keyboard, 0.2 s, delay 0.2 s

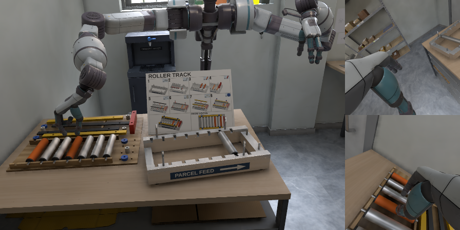R -452 542 1062, -3 100 -5, -100 -3 -5, 16, tips 21 32 154, 23 83 155, 9 54 93. L 601 332 1311, 0 100 0, -4 0 100, 119, tips 21 14 152, 30 -130 154, 6 -130 154. Base. Camera 1512, -2 42 91, 100 5 0

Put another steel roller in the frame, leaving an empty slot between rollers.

R> a40 f11 w3 i1 x1
